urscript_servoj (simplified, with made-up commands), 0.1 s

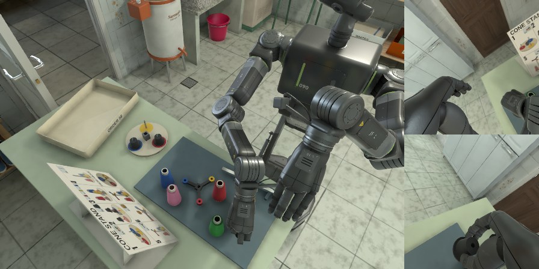R joints 69 4 -53 61 39 -72 21, 639 19 106, 0 0 -100, 92 39 0, 27, tips 15 24 124, 23 66 126, 6 66 126, -10 40 61, -21 40 55. L joints 95 8 -46 65 43 -105 37, 603 73 380, 0 0 -100, -100 0 0, 96, tips 15 12 123, 21 -106 124, 4 -106 125, -13 -107 122, -28 -104 102. Torso joints 338. Camera 938 78 941, -51 -36 -78, -56 83 -1
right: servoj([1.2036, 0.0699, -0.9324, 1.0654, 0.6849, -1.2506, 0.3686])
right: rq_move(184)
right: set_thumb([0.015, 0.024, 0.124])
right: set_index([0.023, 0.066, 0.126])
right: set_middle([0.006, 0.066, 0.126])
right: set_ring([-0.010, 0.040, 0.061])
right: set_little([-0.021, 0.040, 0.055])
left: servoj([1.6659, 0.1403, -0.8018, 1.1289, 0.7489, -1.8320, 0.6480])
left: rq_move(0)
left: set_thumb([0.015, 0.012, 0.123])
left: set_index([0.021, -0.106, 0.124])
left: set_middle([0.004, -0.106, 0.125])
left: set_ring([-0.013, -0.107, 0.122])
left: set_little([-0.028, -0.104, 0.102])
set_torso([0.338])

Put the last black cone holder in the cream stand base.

right: servoj([1.2108, 0.1776, -0.8931, 1.2510, 0.6812, -1.3959, 0.4656])
right: rq_move(224)
right: set_thumb([0.017, 0.047, 0.118])
right: set_index([0.022, 0.054, 0.123])
right: set_middle([0.006, 0.055, 0.122])
right: set_ring([-0.010, 0.040, 0.058])
right: set_little([-0.021, 0.040, 0.053])
